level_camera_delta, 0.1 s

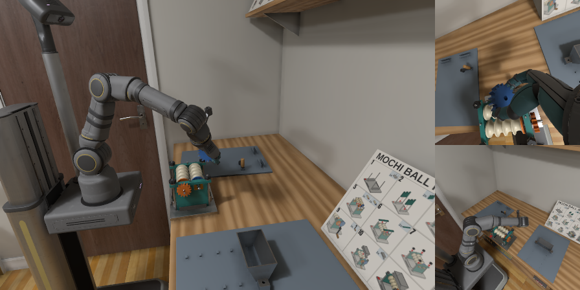R -53 351 826, -28 49 83, 65 73 -21, 49, tips 13 9 105, 19 69 105, 7 71 105. Base. Camera 1391, -2 37 93, 100 5 0

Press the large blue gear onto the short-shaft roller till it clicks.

R496528446519505505485t502531493i500486498m498484497 B500500500
